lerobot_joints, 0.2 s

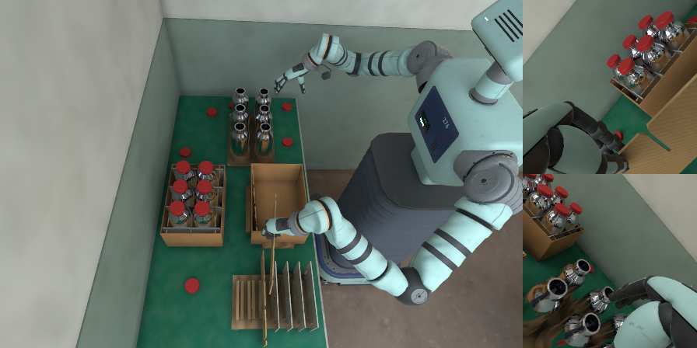R joints 29 46 -4 124 84 -124 77, 460 -286 324, 0 0 -100, 100 0 0, 81, tips 13 -10 103, 20 89 104, 5 90 105. L joints 38 43 -19 103 67 -100 60, 544 253 269, 1 1 -100, -100 9 0, 0, tips 13 -33 105, 21 -45 106, 5 -45 105. Torso joints 306. Base. Camera 640 567 1086, -7 -54 -84, -100 3 6
{"right_j1.pos": 28.7, "right_j2.pos": 46.5, "right_j3.pos": -4.5, "right_j4.pos": 124.0, "right_j5.pos": 83.9, "right_j6.pos": -124.3, "right_j7.pos": 77.5, "right_grip.pos": 100, "right_thumb_x.pos": 12.7, "right_thumb_y.pos": -10.4, "right_thumb_z.pos": 103.3, "right_index_x.pos": 19.8, "right_index_y.pos": 88.9, "right_index_z.pos": 104.3, "right_middle_x.pos": 5.4, "right_middle_y.pos": 89.6, "right_middle_z.pos": 105.3, "left_j1.pos": 37.5, "left_j2.pos": 42.8, "left_j3.pos": -19.0, "left_j4.pos": 103.5, "left_j5.pos": 67.3, "left_j6.pos": -100.5, "left_j7.pos": 60.1, "left_grip.pos": 0, "left_thumb_x.pos": 12.9, "left_thumb_y.pos": -33.3, "left_thumb_z.pos": 105.3, "left_index_x.pos": 20.7, "left_index_y.pos": -44.9, "left_index_z.pos": 106.2, "left_middle_x.pos": 5.5, "left_middle_y.pos": -45.1, "left_middle_z.pos": 105.5, "t1.pos": 305.7, "forward.pos": 0.0, "left.pos": 0.0, "turn_left.pos": 0.0}

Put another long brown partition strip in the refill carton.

{"right_j1.pos": 28.6, "right_j2.pos": 46.5, "right_j3.pos": -4.4, "right_j4.pos": 124.0, "right_j5.pos": 83.9, "right_j6.pos": -124.3, "right_j7.pos": 77.4, "right_grip.pos": 100, "right_thumb_x.pos": 12.6, "right_thumb_y.pos": -10.3, "right_thumb_z.pos": 103.3, "right_index_x.pos": 19.3, "right_index_y.pos": 89.0, "right_index_z.pos": 104.3, "right_middle_x.pos": 5.4, "right_middle_y.pos": 89.6, "right_middle_z.pos": 105.3, "left_j1.pos": 38.0, "left_j2.pos": 39.5, "left_j3.pos": -23.1, "left_j4.pos": 109.3, "left_j5.pos": 66.4, "left_j6.pos": -105.4, "left_j7.pos": 67.9, "left_grip.pos": 0, "left_thumb_x.pos": 13.8, "left_thumb_y.pos": -40.7, "left_thumb_z.pos": 103.0, "left_index_x.pos": 19.8, "left_index_y.pos": -41.6, "left_index_z.pos": 105.2, "left_middle_x.pos": 5.2, "left_middle_y.pos": -41.6, "left_middle_z.pos": 103.9, "t1.pos": 305.7, "forward.pos": 0.0, "left.pos": 0.0, "turn_left.pos": 0.0}
